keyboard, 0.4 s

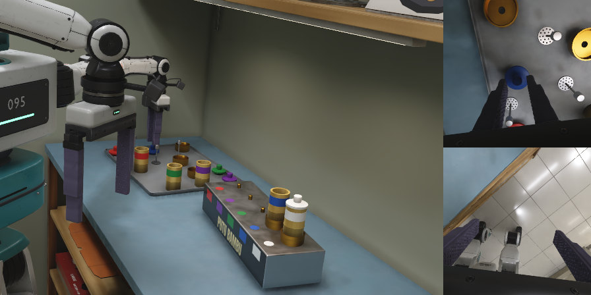R -164 376 878, 0 100 0, -38 0 -92, 128. L -183 582 1917, 0 100 0, 51 0 -86, 33. Base. Camera 637, 3 29 96, 100 -9 0

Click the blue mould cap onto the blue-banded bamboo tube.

L> f17 x33
